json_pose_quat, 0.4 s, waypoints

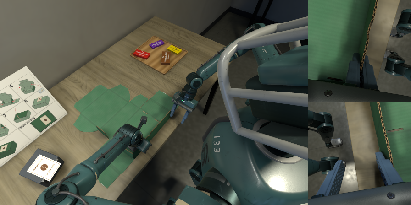R 345 -160 47, -1 51 -86, 100 3 1, 56. L 385 59 51, 2 -26 -96, -100 -1 -1, 2. Base. Camera 116 281 863, 38 -44 -81, -78 -63 -2
{"right": {"position": [0.345, -0.160, 0.047], "rotation": [0.187, -0.671, -0.693, -0.187], "gripper": 0.056}, "left": {"position": [0.385, 0.059, 0.051], "rotation": [0.089, 0.705, -0.697, 0.099], "gripper": 0.002}, "base": [0.000, 0.000, 0.000]}

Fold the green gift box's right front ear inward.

{"right": {"position": [0.392, -0.143, 0.040], "rotation": [0.186, -0.672, -0.692, -0.187]}, "left": {"position": [0.383, 0.058, 0.040], "rotation": [0.093, 0.706, -0.696, 0.094], "gripper": 0.000}}
